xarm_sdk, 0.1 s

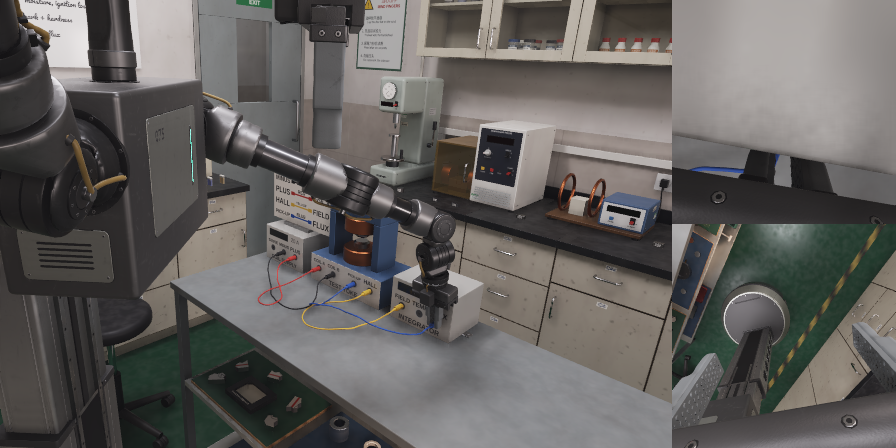R 377 -327 657, 0 0 -100, 0 -100 0, 110. L 661 390 58, 12 12 -99, 72 -69 0, 12. Base. Camera 386 -745 709, 0 95 -32, 100 1 4
right.set_servo_cartesian([377.1, -326.5, 657.4, -179.9, -0.1, -0.1])
right.set_gripper_position(850)
left.set_servo_cartesian([661.1, 389.8, 57.9, 179.9, -9.6, 46.2])
left.set_gripper_position(96)
base.move(0.0, 0.0, 0.0)

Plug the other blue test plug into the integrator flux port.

right.set_servo_cartesian([377.7, -327.0, 657.0, -179.9, -0.1, -0.1])
left.set_servo_cartesian([661.1, 388.7, 56.7, 179.8, -9.6, 46.2])
left.set_gripper_position(188)
